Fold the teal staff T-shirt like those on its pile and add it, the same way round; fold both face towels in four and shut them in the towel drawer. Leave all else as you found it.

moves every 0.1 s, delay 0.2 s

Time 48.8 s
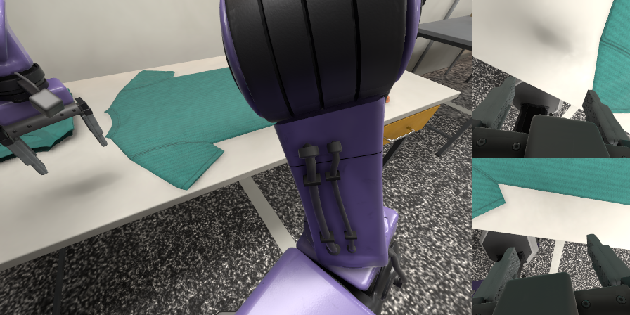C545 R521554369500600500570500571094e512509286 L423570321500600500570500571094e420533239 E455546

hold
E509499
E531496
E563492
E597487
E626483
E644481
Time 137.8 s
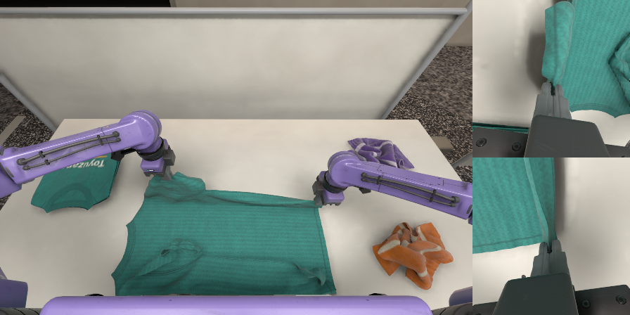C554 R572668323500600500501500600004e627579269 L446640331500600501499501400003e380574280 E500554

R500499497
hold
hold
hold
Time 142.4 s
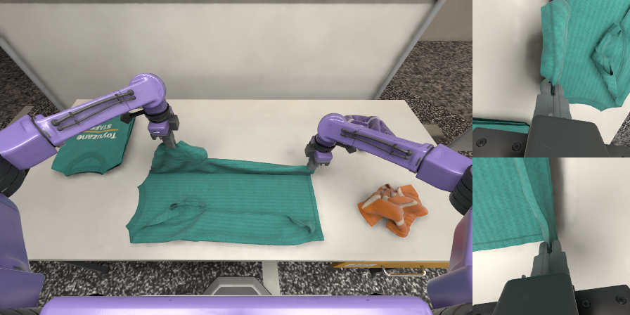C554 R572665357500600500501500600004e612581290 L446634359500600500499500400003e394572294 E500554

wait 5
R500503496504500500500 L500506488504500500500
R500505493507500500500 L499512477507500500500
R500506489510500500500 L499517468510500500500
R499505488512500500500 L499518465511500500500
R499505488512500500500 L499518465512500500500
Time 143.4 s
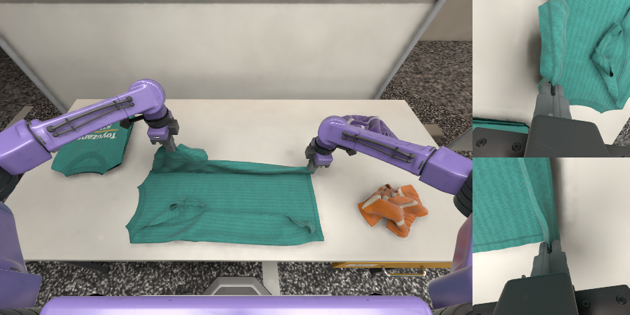C554 R572667356500600504501496600004e614581288 L446637356500600504499504400003e391573292 E500554

R499506489512500500500 L500519467512500500500e476509472
R500507490512500500500 L500519469512500500500e479511473
R500506490512500500500 L500520470511500499500
R500506491512500500500 L500520471511500499500
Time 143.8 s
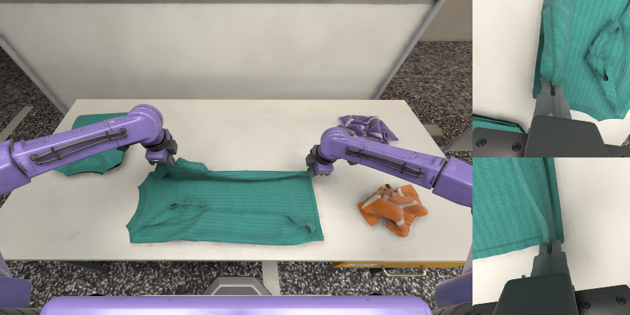C554 R572668353501599516501484599004e618581283 L446642345500599517499517401003e383574284 E500554

R500506491512500500500 L500521472512500499500
R499507491512500500500 L500521473512500500500
R500507492512500500500 L500522474512500500500
R500507492512500500500 L500523475512500500500
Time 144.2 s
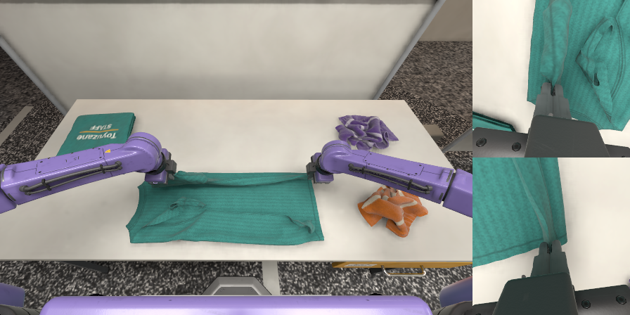C554 R572670350501595530501470595004e623582277 L446650336500595530499530405003e377578275 E500554

R500507492512500500500 L500524476512500500500
R500507492512500500500 L500525477512500500500
R499508492512500500500 L500525477512500500500
R500508493513500500500 L500526478512500500500
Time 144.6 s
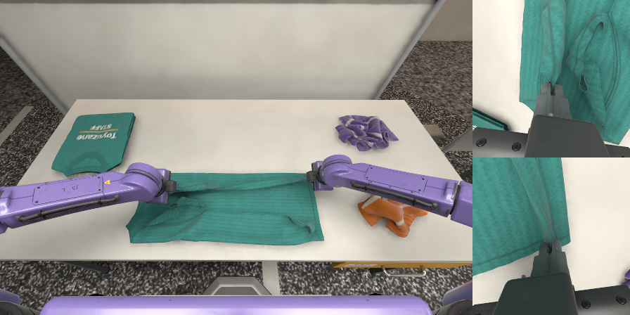C554 R572672347501591540501460591004e625583274 L446656329500591541499541409003e375581270 E500554

R500508493513500500500 L500527479512500500500
R500508493513500500500 L500529479512500499500
R500508494512500500500 L500529480512501499500e500518489
R500509494511500500500 L501529481512501499500
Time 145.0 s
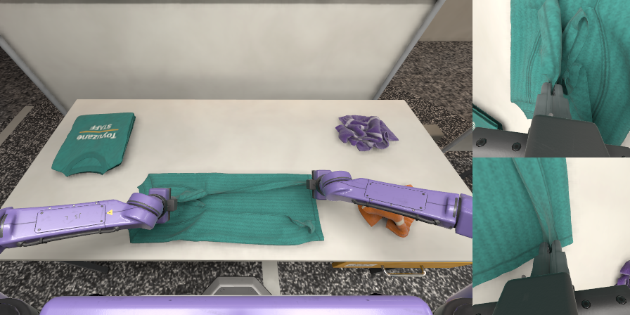C554 R572675345501584554501446584004e626585269 L446666321500585553499553415003e373585266 E500554

R499509494510500500500 L501528483511501500500e504514502
R499507495509500500500 L501523487509500500500e506506512
L500514493e506501513
L500507497e503498509
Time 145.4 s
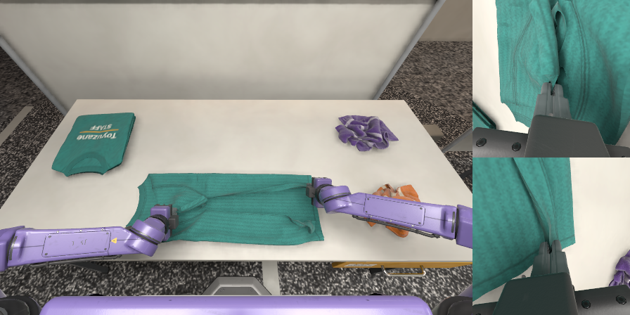C554 R572678343501579562501438579004e627587268 L446674316501579562499562421003e374590264 E500554

hold
R500500500
hold
hold
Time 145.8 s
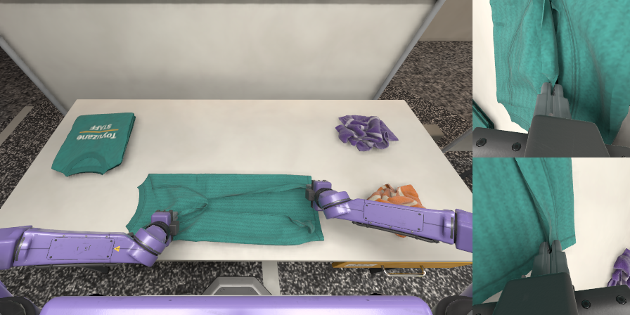C554 R571678343501576565501435576004e627589267 L446676315501577564499564423003e375590267 E500554

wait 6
R500499499500500500510 L500499499500500500510
R500498498500500500514 L500499498500500500514
R500497497 L500498497e500498501
R500496495500500500504 L500497495500500500504e499495502
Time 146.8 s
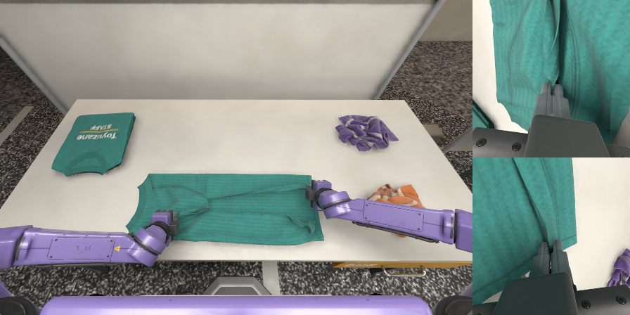C554 R571679343501576565501435576014e627589267 L446676315501577564499564423007e375590268 E500554

R500496491 L500496491496500500500
R500495487500500500504 L500495486492500500504
R500494482 L500494483488500500500
R499493480499500500504 L499492483486500500504
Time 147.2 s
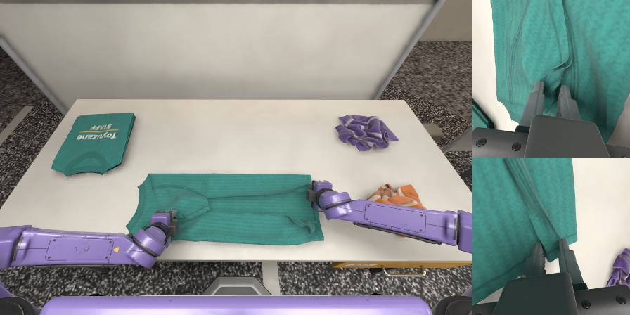C554 R571677341501576565501435576022e628588266 L446675314501577564499564423021e375589268 E500554

R501490481494502501500 L495491488484498500500
R502487483489505503503 L491489494482495499503
R503482485485507504500 L483487499480492498500
R505478487483508505503 L476485501479491497504
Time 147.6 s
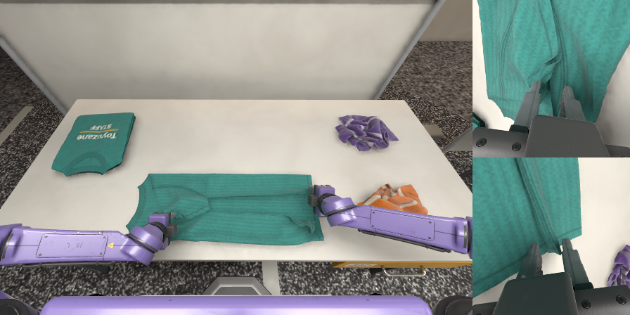C554 R571675336501577564501436577030e629586263 L445673309500585553499553415029e373585266 E500554

R506475488482508505500 L468483502479491497500
R507473488481508505504 L463482502479491497503
R508472489481508505500 L460481502479491497500
R509472490481508505500 L460480503480491497500
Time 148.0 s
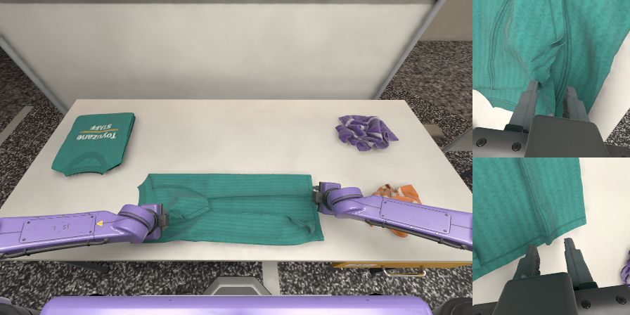C554 R573669331502587550510450586036e631582259 L439669309499594534508534406036e370579261 E500554

R510473490483510504500 L461479503484489497500
R511475491485512504504 L461479504489488497504
R513476491487514503500 L461478506493486498500
R515477491488514503500 L459477508495485499500
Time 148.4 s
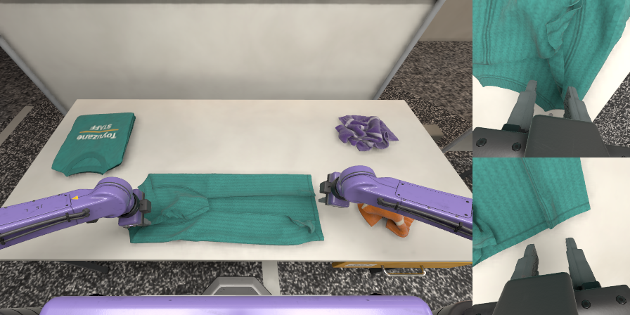C554 R576661328501595532521469593040e632578257 L426663310499599513518513403039e368576252 E500554

R517477492489514502500 L458476510496485499500
R518477493489515502504 L456475513496485500504
R520477494489515502500 L455474514496485500500
R521477494489515502500 L453473516496485500500
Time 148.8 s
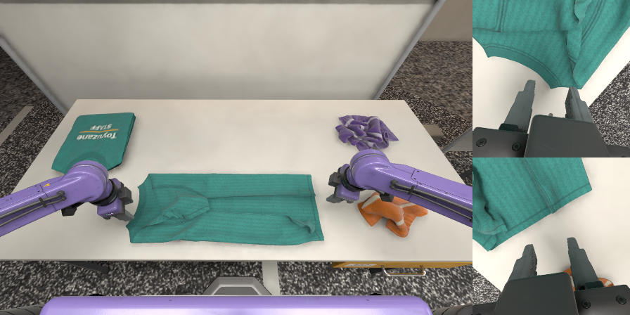C554 R580654325501598519535482592044e633576255 L414656312500600507533506406043e367575244 E500554

R523478495489515502500 L452472517496485500500
R523479495489514502500 L453472517497486499500
R517485497492510502500 L465479513498490499500
R510491498495506501503 L479488508499494500503
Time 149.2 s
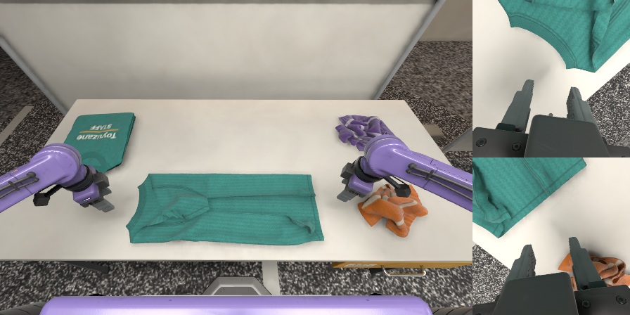C554 R586646323501600507550493586048e633574253 L400648317500600502548502412047e366575241 E500554

hold
L498499501
R500500500500500500500
hold
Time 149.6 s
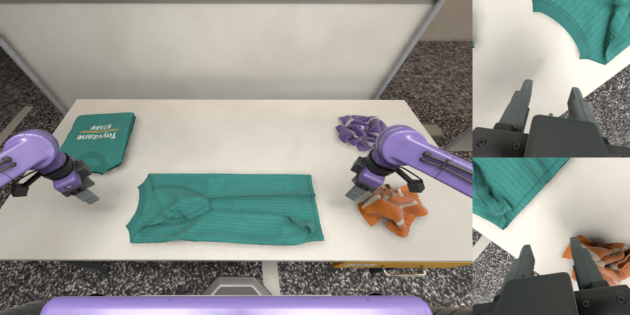C554 R591643323500600500558500582051e634574252 L391643320500600500555500417050e366575240 E500554

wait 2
B500500495
B500500481
R501500499 B500500462
L502499501 B500500446
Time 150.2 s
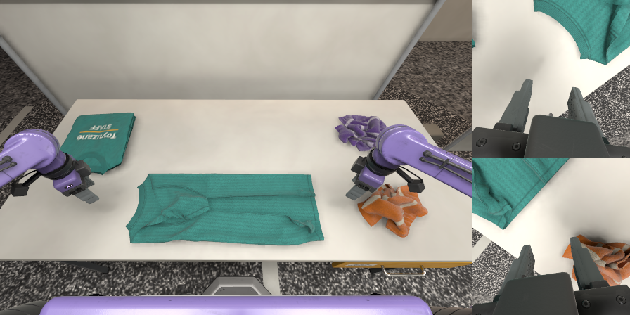C554 R591643323500600500558500582051e634574252 L391643320500600500556500417050e366575241 E500554

B500500440
R502500499 B500500445
B500500459
R499499500 B500500480
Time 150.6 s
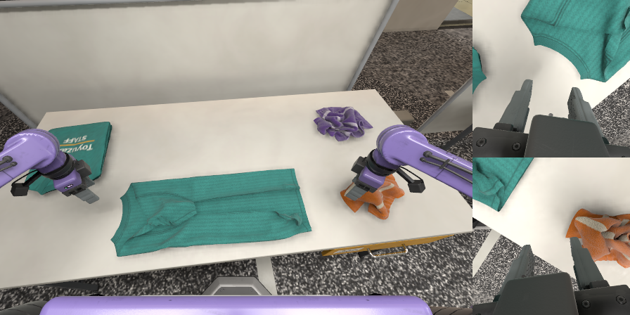C554 R591643322500600500558500582051e634574251 L391643320500600500556500417050e366575241 E500554

L498501499
R498500501 L497501499
hold
L500500499
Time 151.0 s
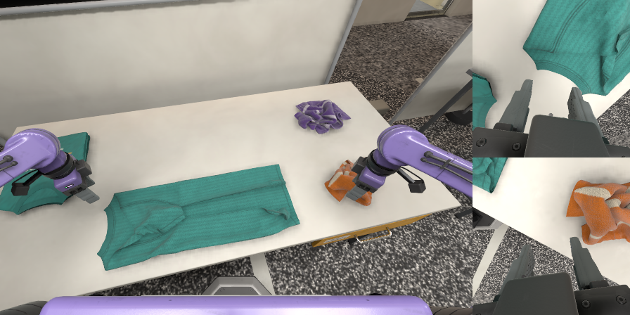C554 R591643322500600500557500582051e634574252 L391643320500600500556500417050e366575241 E500554

R500500500
hold
hold
R500500500
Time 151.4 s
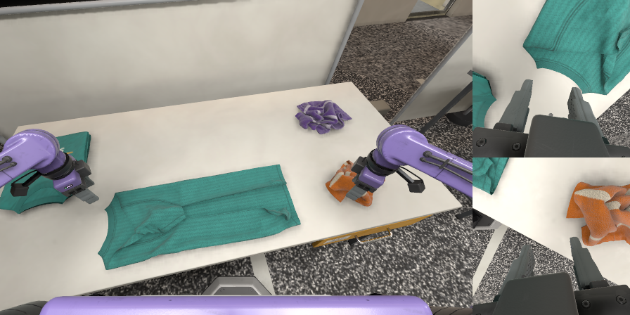C554 R591643323500600500558500582051e634574252 L391643320500600500556500417050e366575240 E500554

R500504500e500504500 L500504500e500504500
R501512500e500512500 L500511500e500512500
R500521500e500521500 L500521500e500521500
R500528500e500527500 L500528500e500527500
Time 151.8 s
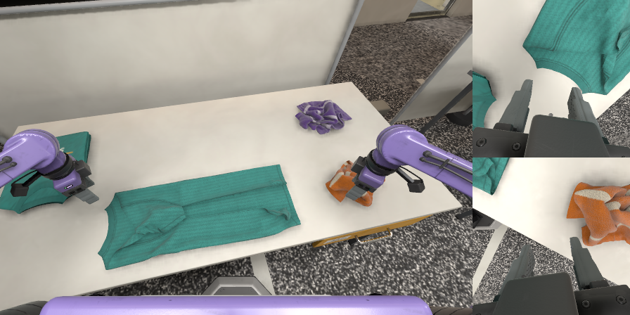C554 R591643323500600500557500582051e634574252 L391643320500600500556500417050e367575240 E500554

R500531500e500529500 L500531500e500529500
R500528500e500529500 L500528500e500529500
R500519500e500522500 L500519500e500522500
hold
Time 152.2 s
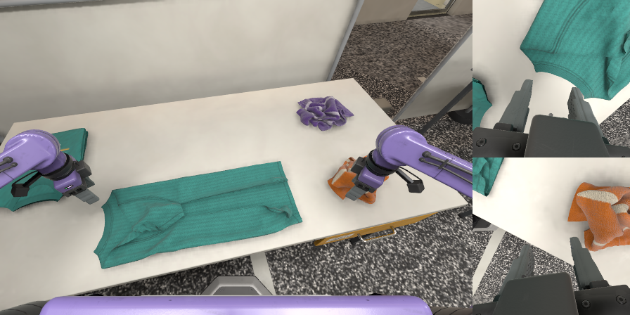C554 R591643323500600500557500582051e634574252 L391643320500600500556500417050e366575241 E500554

hold
hold
hold
R491501511500493500500 L518500494500496500500
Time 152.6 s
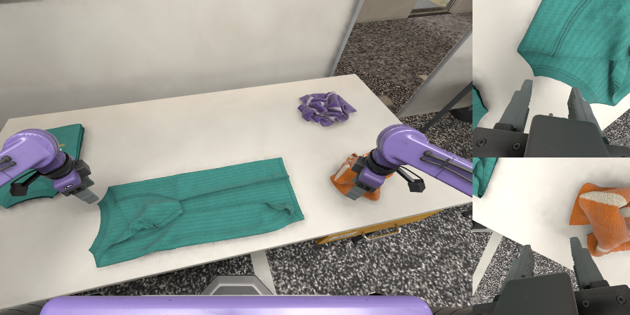C554 R591642323500600500558500582051e634574252 L391642320500600500556500417050e366575240 E500554

R483501522500485500497 L535498487500492500500
R475501531500479500500 L551497482500489500500
R473500535500476500500 L556497481500487500497
R472500535500475500500 L558497481500487500500
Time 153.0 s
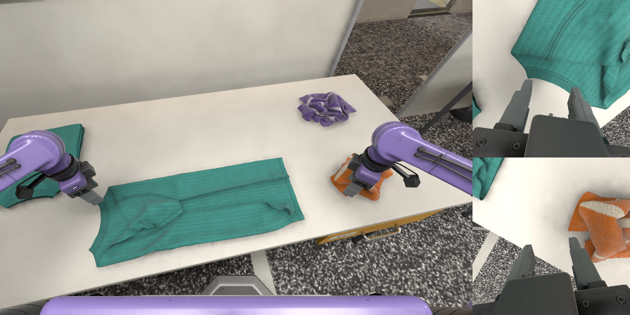C554 R588643326500600500550500586048e633573255 L397642318500600500559501419050e366575241 E500554

R472500534500475500500 L558497481500486499500
R473500533501475500500 L558498481500486499500
R474500531501475500500 L559498482499486499500
R475500530501475500500 L559499484499487499500
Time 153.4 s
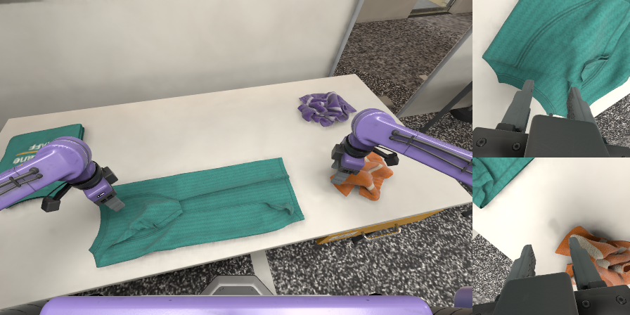C554 R579643337500600499526501597048e628573268 L414641312499600501570501429047e367574243 E500554

R475500529500475500500 L559498485499487499500
R476500527500476500500e479506528 L558499487500487499500
R477500525500476500500 L558499488500486499500
R478500523501475500500 L558499489500486500500e520488554
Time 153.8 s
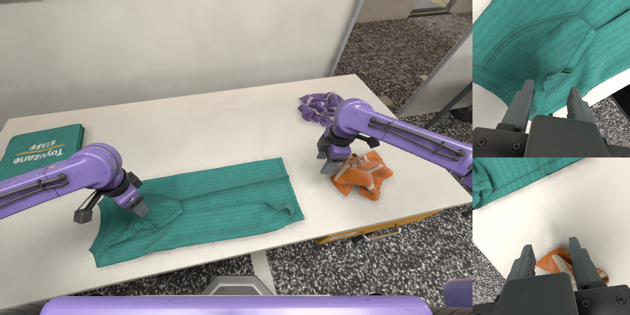C554 R572643346500600500499500600048e622573279 L432641307499600500580500440047e368572253 E500554

R479500521501475500497 L558499491500486500500e527491557
R479500520501475501500 L558499493500486500500
R480501517500475500500 L558500495500486499497
R481500515500475500500 L558499497500487499500
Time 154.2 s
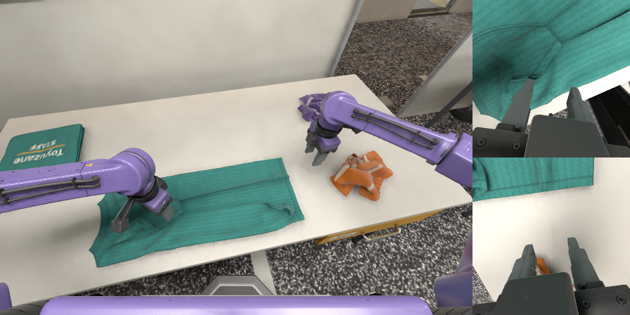C554 R565643353500600500473500596045e616575287 L450641304499600500588501452047e374568270 E500554

R483500513500475500500 L558499498500487499500e545489551
R484500510500476500500 L557499501500487499500e549491547
R485500508501476500500 L557500503500486499500e553493543
R485501505501476500500 L558501505500487499500e556495539
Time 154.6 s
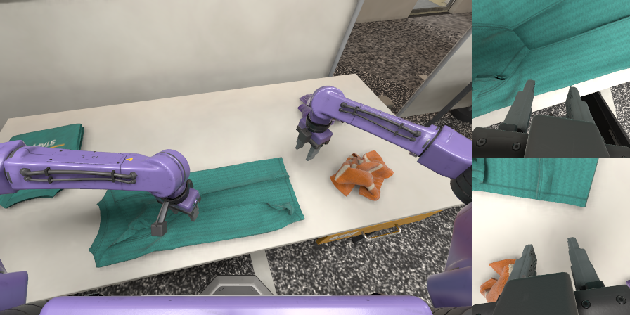C554 R559643358500600500448501586045e610576292 L468640303499600500594501465044e387564287 E500554

R486502504500476500500 L560502507500488499500e559497535
R486503503500476500500 L563504509500489499500e561499531
R487505502500476500500 L565506510500489499500e564501527
R487507501500476500500 L567508510500489499500e566504523
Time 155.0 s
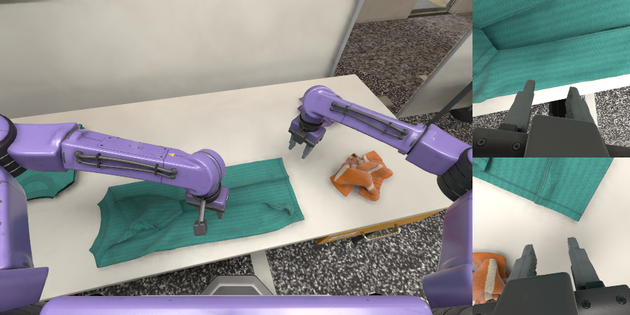C554 R554644360500600500428500570045e607577295 L486641304499600500598501478044e403562300 E500554

R488508501500476500500 L568509511501489499500e567508518
R488509501500476501500 L568511511501489499500e566511513
R488510501500476501500 L567514511501490499500e564514508
R489512501500476500500 L565515511500490499500e563513503
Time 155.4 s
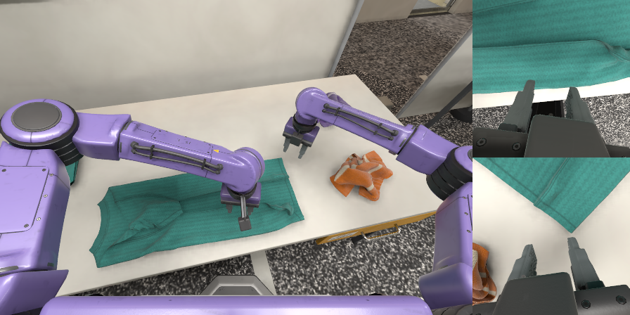C554 R550646360500600500413500549045e604579297 L506644307499600500599501490044e424563308 E500554

R489513501500477500500 L562516511500490499500e560516499
R490513500500477500500 L558516511501489499500e557515495
R491514500500477500500 L552516510501489499500e550517493
R492514499501476500500 L546516509501489499500e543516492
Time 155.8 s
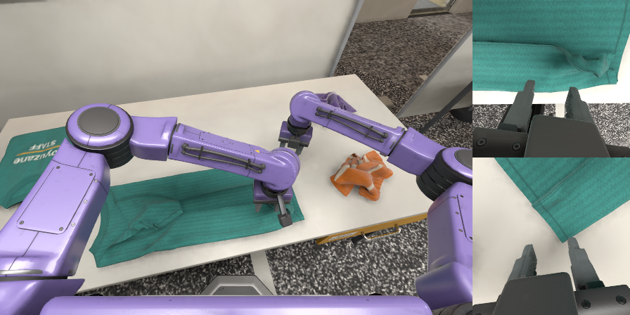C554 R547649361500600500403500525045e602582298 L526648310499600499600501501044e444567310 E500554

R492514499501477500500e497504500 L539516509501490499500e538516491
R492515499500480500500e495511500 L532517508501492499500
R493515499500485500500 L526517507501494499500
R494516499500489500500 L522517507501495499500
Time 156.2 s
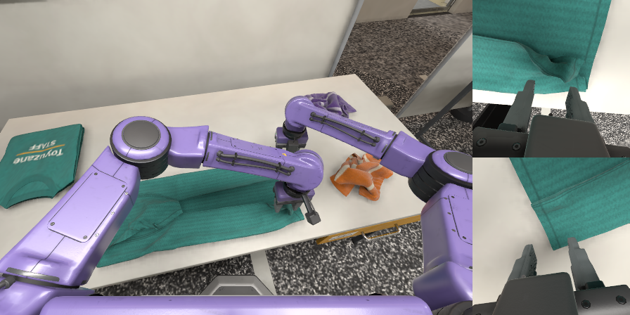C554 R544654361500600500400500500045e600585299 L540653313499600500599501512044e459572308 E500554

R495518499500491500500 L519518506500496499500
R495519499500491500500 L516519504500497499500
R496519499500492500500 L512518503500497500500
R497514499500494500500 L507513502
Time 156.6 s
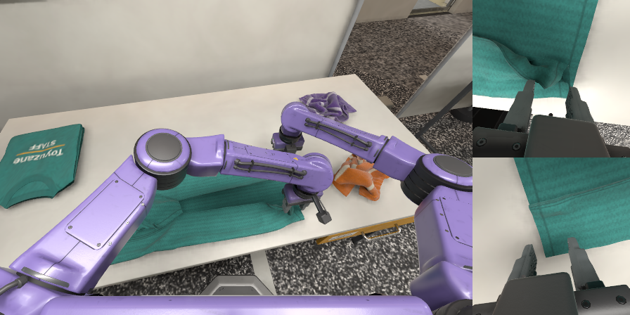C554 R543659360500600500401500487045e598588299 L547659315500600500598500517044e467577305 E500554

R499508500
L501503501
hold
hold
